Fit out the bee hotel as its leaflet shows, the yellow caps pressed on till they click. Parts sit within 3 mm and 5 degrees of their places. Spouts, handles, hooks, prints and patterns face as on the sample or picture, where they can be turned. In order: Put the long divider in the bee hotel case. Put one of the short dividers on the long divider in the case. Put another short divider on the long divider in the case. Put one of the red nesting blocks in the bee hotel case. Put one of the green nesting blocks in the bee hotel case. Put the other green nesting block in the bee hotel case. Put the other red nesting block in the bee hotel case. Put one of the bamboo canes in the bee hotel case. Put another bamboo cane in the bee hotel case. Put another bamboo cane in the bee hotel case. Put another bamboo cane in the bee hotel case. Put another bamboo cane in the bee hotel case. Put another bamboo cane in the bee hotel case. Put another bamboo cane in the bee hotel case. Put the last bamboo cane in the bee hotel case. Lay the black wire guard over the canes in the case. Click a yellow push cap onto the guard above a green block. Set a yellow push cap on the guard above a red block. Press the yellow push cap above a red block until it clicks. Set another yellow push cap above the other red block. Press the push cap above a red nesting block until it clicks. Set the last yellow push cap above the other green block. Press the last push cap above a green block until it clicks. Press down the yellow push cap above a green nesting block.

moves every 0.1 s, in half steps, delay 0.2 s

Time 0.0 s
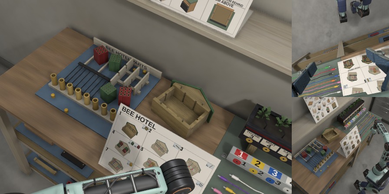C551 R530728323500600499421500561138e446662299

hold
R500496500
R500488500e500488500
R500476500e500474500
R500466500e500464500
R500456500e500460500
R500448500e500458500
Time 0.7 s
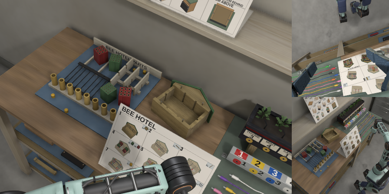C551 R530723323500600499421500561138e446657299

R500452500e500458500
R500456500e500458500
R500460500e500460500
R500460500e500460500
R500464500e500460500
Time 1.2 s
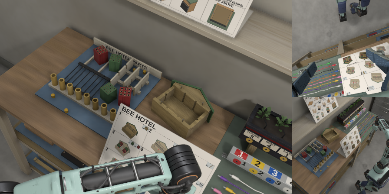C551 R530710323500600500421500561138e446645299

R500462500e500458500
R500456500e500458500
R500456500e500460500
R500460500e500460500
R500462500e500458500
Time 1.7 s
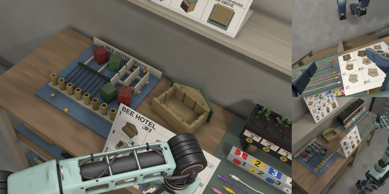C551 R530699323500600500421500561138e446634299

R500460500e500458500
R500460500e500458500
R500462500e500458500
R500472500e500458500
R500482500e500472500
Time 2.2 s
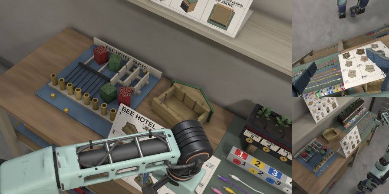C551 R530688323500600499421500561138e446623299

hold
hold
hold
hold
hold
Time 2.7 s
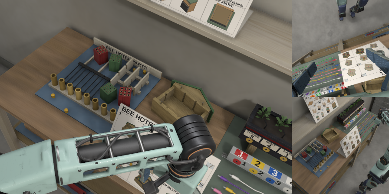C551 R530686323500600499421500561138e446619299

E497512
E489537
E481565
E477580
E479574
E487548
